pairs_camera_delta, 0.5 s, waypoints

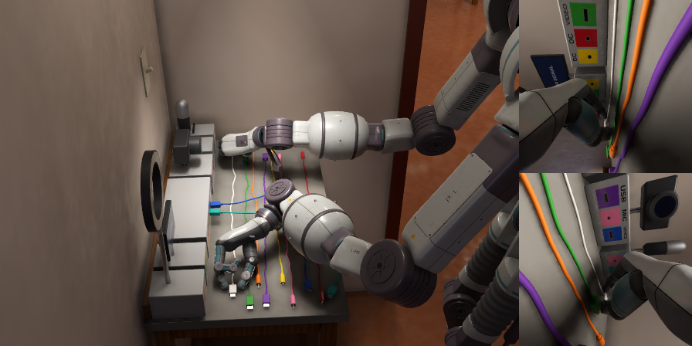R -86 -68 1980, -14 12 98, -99 -2 -13, 7, tips 17 39 153, 23 79 155, 9 54 93. L -64 271 1494, -5 92 -40, 99 8 6, 6, tips 17 -40 152, 23 -79 155, 9 -54 93. Base. Camera 1084, -4 -82 -57

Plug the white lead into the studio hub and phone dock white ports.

R: position x=+0 y=+2 z=+4 rotation rx=-0.4 ry=-0.1 rz=+0.2 grip=-7 thumb thumb_x=+5 thumb_y=+7 thumb_z=+1 index index_x=+1 index_y=-9 index_z=+0 middle middle_x=+0 middle_y=+0 middle_z=+0 | L: position x=-1 y=+3 z=+1 rotation rx=+0.3 ry=-0.1 rz=+0.0 grip=-6 thumb thumb_x=+4 thumb_y=-5 thumb_z=+0 index index_x=+0 index_y=+6 index_z=+0 middle middle_x=+0 middle_y=+0 middle_z=+0 | base forward=+0 left=-1 turn_left=+0.0
